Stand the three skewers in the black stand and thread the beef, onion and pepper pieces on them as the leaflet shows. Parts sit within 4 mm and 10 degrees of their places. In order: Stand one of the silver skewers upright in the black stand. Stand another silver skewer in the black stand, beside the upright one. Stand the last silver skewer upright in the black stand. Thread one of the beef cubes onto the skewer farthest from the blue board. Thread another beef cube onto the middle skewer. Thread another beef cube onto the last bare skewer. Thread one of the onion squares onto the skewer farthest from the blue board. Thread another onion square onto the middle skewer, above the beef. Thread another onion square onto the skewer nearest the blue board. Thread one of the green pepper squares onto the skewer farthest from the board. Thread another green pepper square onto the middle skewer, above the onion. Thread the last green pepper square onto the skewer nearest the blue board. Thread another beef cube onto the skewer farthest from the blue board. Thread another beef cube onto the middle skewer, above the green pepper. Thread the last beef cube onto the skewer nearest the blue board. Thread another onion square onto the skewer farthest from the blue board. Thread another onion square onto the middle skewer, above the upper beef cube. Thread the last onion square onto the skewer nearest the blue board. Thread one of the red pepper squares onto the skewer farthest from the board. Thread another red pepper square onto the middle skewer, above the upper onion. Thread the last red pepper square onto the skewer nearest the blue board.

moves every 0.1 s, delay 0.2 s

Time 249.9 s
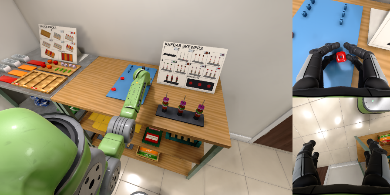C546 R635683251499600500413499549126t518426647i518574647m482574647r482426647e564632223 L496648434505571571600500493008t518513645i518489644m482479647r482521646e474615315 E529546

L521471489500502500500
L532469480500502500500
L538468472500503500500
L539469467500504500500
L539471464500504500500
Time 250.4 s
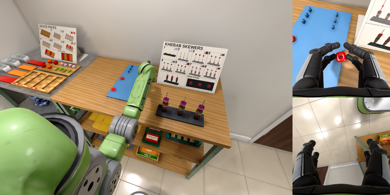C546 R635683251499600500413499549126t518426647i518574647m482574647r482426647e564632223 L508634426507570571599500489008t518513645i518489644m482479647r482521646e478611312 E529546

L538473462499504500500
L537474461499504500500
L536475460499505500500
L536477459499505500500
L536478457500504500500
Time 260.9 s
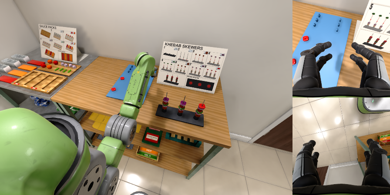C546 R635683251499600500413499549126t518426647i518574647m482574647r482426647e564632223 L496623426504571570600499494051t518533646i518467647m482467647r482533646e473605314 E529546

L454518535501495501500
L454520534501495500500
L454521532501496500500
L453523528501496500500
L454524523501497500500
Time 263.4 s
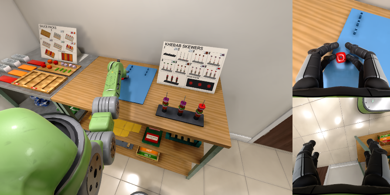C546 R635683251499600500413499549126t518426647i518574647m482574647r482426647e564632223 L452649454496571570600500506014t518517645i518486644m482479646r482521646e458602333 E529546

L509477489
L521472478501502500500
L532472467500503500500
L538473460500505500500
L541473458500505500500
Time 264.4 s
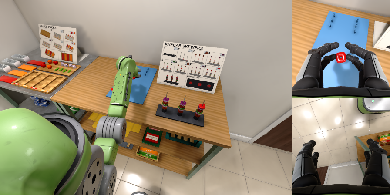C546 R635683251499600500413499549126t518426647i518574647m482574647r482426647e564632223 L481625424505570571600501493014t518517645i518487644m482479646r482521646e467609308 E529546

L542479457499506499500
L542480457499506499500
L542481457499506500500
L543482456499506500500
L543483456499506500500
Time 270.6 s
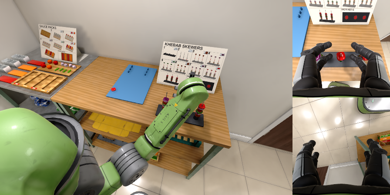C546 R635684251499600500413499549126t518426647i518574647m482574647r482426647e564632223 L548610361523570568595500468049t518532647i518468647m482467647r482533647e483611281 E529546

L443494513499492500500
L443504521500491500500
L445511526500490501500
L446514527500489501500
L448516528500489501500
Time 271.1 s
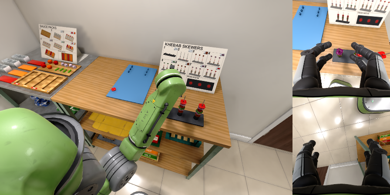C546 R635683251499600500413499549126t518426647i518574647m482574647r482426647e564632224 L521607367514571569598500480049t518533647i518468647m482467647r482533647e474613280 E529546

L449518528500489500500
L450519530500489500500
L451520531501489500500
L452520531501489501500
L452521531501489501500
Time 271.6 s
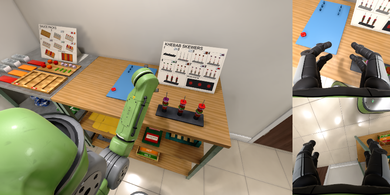C546 R635683251499600500413499549126t518426647i518574647m482574647r482426647e564632224 L495617383501571570600499499049t518533647i518468647m482467647r482533647e468616282 E529546

L453522531501489500500
L453523531501489500500
L453523532501489500500
L454523532501490500500
L454524532500491501500
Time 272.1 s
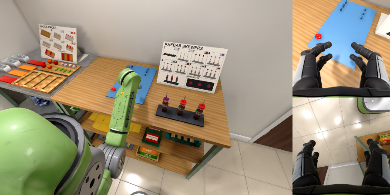C546 R635683251499600500413499549126t518426647i518574647m482574647r482426647e564632223 L470628400487571569598499519049t518533647i518468647m482467647r482533647e465619289 E529546

L455524532501491501500
L455523531501492500500
L457522529501493500500
L463519524
L472514517501498501500
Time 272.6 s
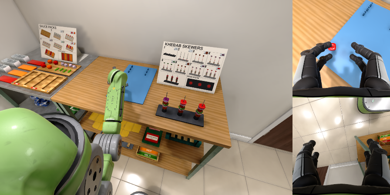C546 R635683251499600500413499549126t518426647i518574647m482574647r482426647e564632223 L447641417477571566594500533049t518533647i518468647m482467647r482533647e461619302 E529546

L484507508
L495501502
hold
hold
hold
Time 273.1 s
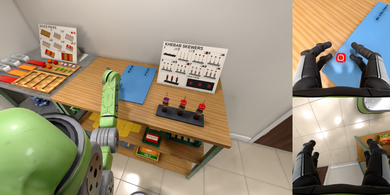C546 R635683251499600500413499549126t518426647i518574647m482574647r482426647e564632223 L439645422475571566594500535049t518533647i518468647m482467647r482533647e459619305 E529546

hold
L500500500
hold
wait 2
L500506499500502500500t500493500i500505500m500506500r500494500
L499512499500503500500t500488500i500511500m500512500r500488500
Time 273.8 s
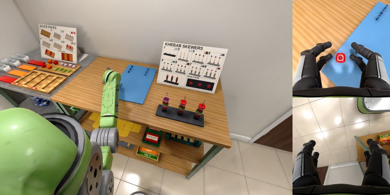C546 R635683251499600500413499549126t518426647i518574647m482574647r482426647e564632223 L439645422475571566594500535049t518533647i518468647m482467647r482533647e459619305 E529546

L499512499t500487500i500512500m500512500r500487500
L499508499t500488500i500512500m500513500r500487500
L500504499t500494500i500507500m500506500r500494500
Lt500496499i500505500m500500499r500500499
Lt500498499i500502499m500505498r500495498
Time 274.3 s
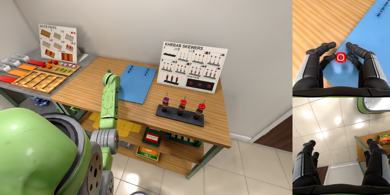C546 R635683251499600500413499549126t518426647i518574647m482574647r482426647e564632223 L439649422477570567595500532019t518516647i518481647m482478648r482521648e458620305 E529546

Lt500495498i500506498m500510497r500490497
Lt500494498i500507497m500512497r500488497
L500502498
L499499498t500498499i500503499
L500494498
L503485497500501500500
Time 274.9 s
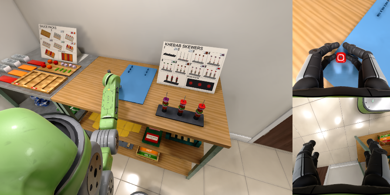C546 R635683251499600500413499549126t518426647i518574647m482574647r482426647e564632223 L439649422477570567595500532005t518510645i518489644m482479647r482520647e458620305 E529546

L509477493500502500500
L522473484500503500500
L534470476500505500500
L542470471500506500500
L545471470500507499500
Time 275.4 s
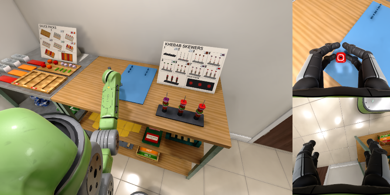C546 R635683251499600500413499549126t518426647i518574647m482574647r482426647e564632223 L446639417479570568596500529004t518510644i518490644m482479647r482520647e461619300 E529546

L546472470499508500500
L546473470499508500500
L546475469499508500500
L546476468499509499500
L547476468499509499500
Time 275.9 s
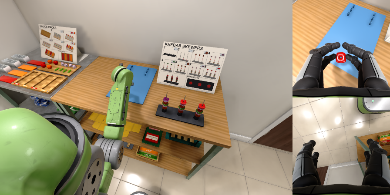C546 R635683251499600500413499549126t518426647i518574647m482574647r482426647e564632223 L470625402488570570599500516004t518510644i518490644m482479647r482520647e466617290 E529546

L547477468500509500500
L548479468500509500500
L548481467499508499500
L548482467499508499500
L548483467499508500500
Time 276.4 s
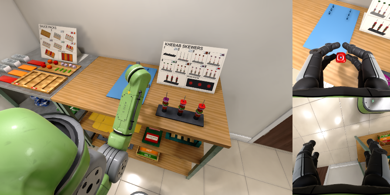C546 R635683251499600500413499549126t518426647i518574647m482574647r482426647e564632224 L495613385499570571600501500004t518510644i518490644m482479647r482520647e470613283 E529546

L549486467499507500500
L547489469500506500500
L540493473500504499500
L530496479499502499500
L516498488
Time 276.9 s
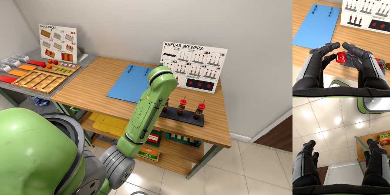C546 R635683251499600500413499549126t518426647i518574647m482574647r482426647e564632224 L520606369508570571599501489004t518510644i518490644m482479647r482520647e476612280 E529546

L505499496
hold
Le513521512
hold
hold
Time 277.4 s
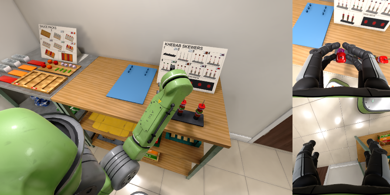C546 R635683251499600500413499549126t518426647i518574647m482574647r482426647e564632224 L526606365509571570599500488004t518510644i518490644m482479647r482520647e477611280 E529546

hold
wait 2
L500499509
L501499518
L501501521500501500500
L501502517
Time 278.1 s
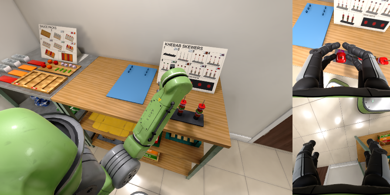C546 R635683251499600500413499549126t518426647i518574647m482574647r482426647e564632224 L527605369509571570599500488004t518510644i518490644m482479647r482520647e479610283 E529546

L500503510
L499504504
L499505501
L499506500
L499507500
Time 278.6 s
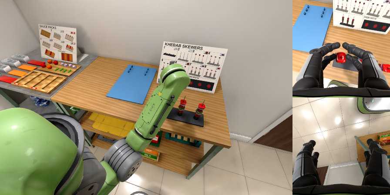C546 R635683251499600500413499549126t518426647i518574647m482574647r482426647e564632223 L527608374509571570599500487004t518510644i518490644m482479647r482520647e480610285 E529546

L499508499
L499513499
L499519499
L499521499
L499520499
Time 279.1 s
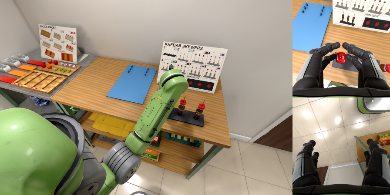C546 R635683251499600500413499549126t518426647i518574647m482574647r482426647e564632223 L527614374509571570599500487004t518510644i518490644m482479647r482520647e478613283 E529546

L499515499
L499510499
L499506499
L499503500
hold
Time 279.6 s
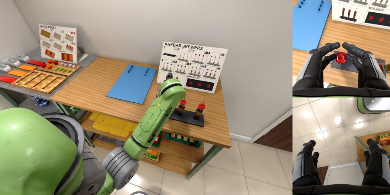C546 R635683251499600500413499549126t518426647i518574647m482574647r482426647e564632223 L527622374509571570599500487004t518510644i518490644m482479647r482520647e476617281 E529546

hold
L499499499
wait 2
Lt500505501i500495501m500505498r500495498
L499500500t500515502i500485502m500496499r500505499
Lt500521502i500480503m500490500r500511500
L499497499t500517501i500483502m500489500r500512500
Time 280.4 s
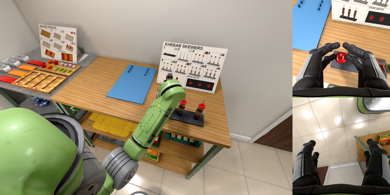C546 R635683251499600500413499549126t518426647i518574647m482574647r482426647e564632224 L527622374509571570599500487014t518515645i518485645m482478647r482521647e476617281 E529546

L499488499
L499480497m500496500r500504500
L497474485i500498500
L495471472
L494472461
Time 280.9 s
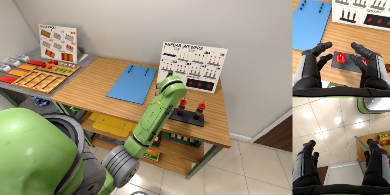C546 R635683251499600500413499549126t518426647i518574647m482574647r482426647e564632223 L527615371509571570599500487047t518532646i518469647m482468647r482532647e477614281 E529546

L494476456
L494481462
L495486472
L497492485
hold
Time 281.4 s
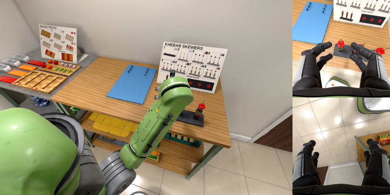C546 R635683252499600500413499549126t518426647i518574647m482574647r482426647e564632224 L525603353510570571599500487048t518532646i518468647m482468647r482532647e475613276 E529546

hold
hold
hold
hold
hold
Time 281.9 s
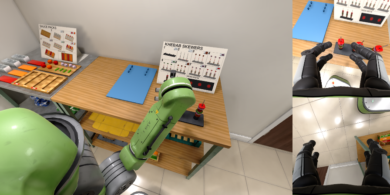C546 R635683251499600500413499549126t518426647i518574647m482574647r482426647e564632224 L524603351509571570599500487048t518532646i518468647m482468647r482532647e475613275 E529546

hold
hold
hold
hold
hold
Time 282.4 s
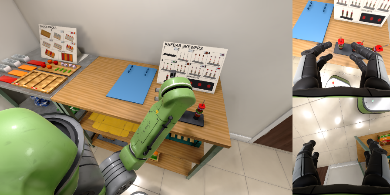C546 R635683251499600500413499549126t518426647i518574647m482574647r482426647e564632224 L524603352509571570599500487048t518532646i518468647m482468647r482532647e475613275 E529546

done
